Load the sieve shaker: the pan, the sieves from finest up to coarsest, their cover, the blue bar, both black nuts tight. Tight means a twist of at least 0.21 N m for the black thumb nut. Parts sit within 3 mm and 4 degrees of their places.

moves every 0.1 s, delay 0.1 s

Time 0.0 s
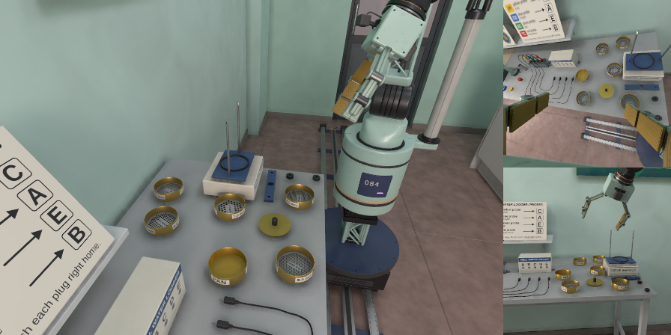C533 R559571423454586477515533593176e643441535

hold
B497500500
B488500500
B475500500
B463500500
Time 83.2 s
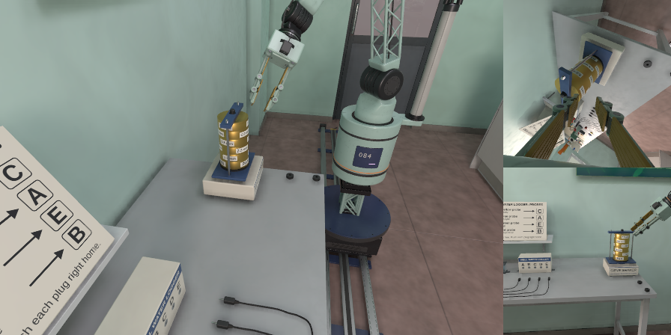C533 R515593502460570441590544491044e621445582

R524520498512493508500
R524522497513492507500
R524523497514491506500
R524524497514490504500
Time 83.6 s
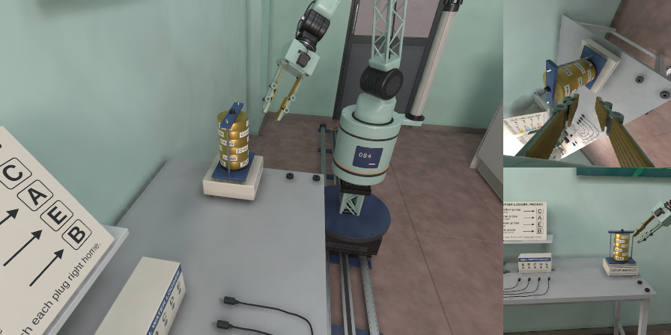C533 R525601501456574449583555509044e625445579

R525524497514489502500
R524524497514489502500
R526526496514488501500
R529529495515486499500
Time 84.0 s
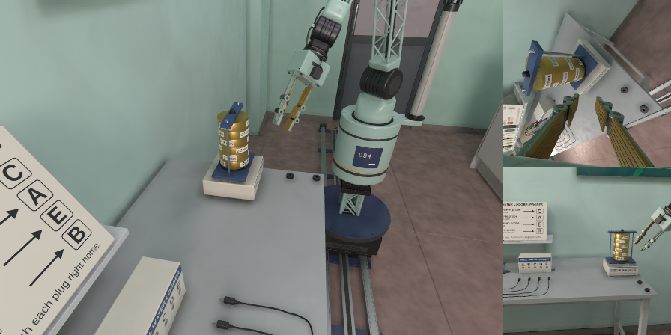C533 R536611500459581459576556534044e625445574

R530531496517485499500
R532536495518483498500
R535539495518482497500
R532537496517483495500
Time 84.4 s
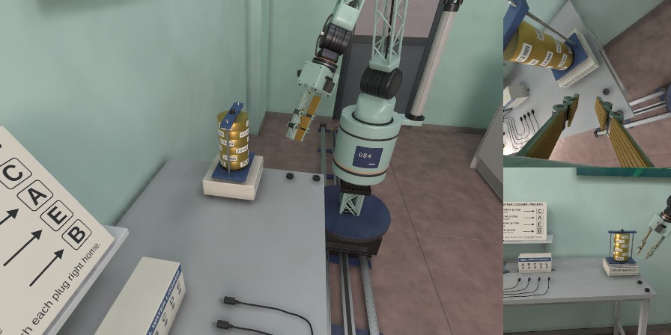C533 R548623498467590472565544562044e623447565

R529533497515485493500
R528532497514485492500
R524529496511486491500
R521526498509488490500
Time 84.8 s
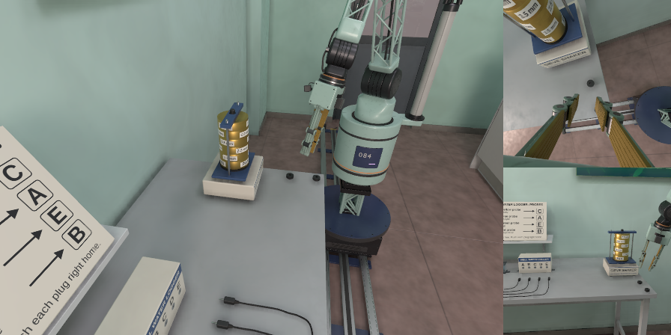C533 R560637497478597488549522584044e617452551

R518527497507490488500
R516527497506492487500
R510523499504495490500
R505519499502497494500
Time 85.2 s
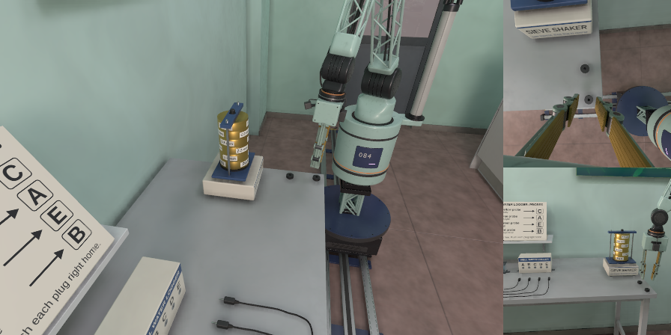C533 R569648496494600498537504593044e608459539

R502511500501499497500
R500504500
hold
hold
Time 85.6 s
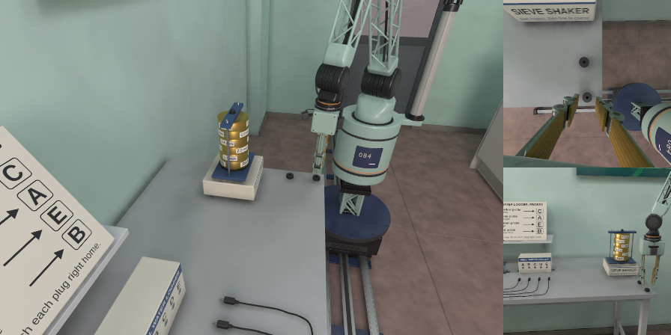C533 R570654495500600501535499594044e603463534

R500509500
R500518500
R499522499
R500518500
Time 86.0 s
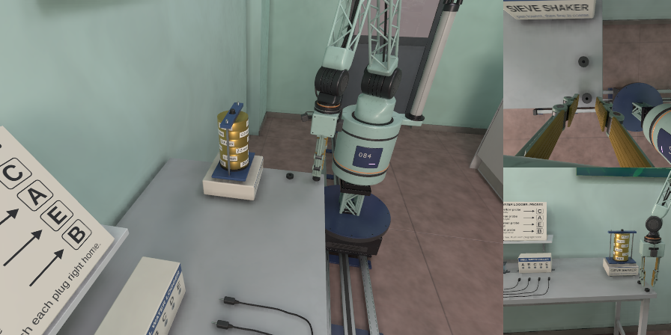C533 R570658496500600501535499594044e601465531

R500515500
R500511500499500500500
R500506501
hold
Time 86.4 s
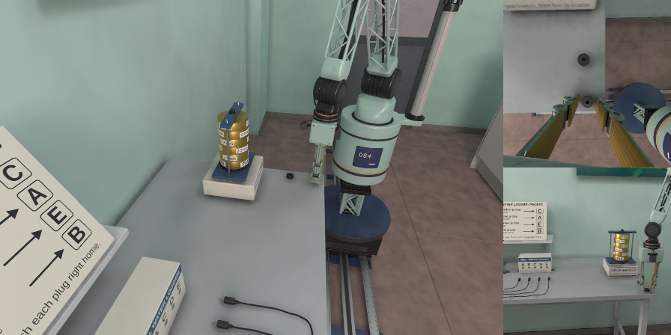C533 R570665495500600500535500594044e596469526

hold
R500500500500500500468
hold
hold
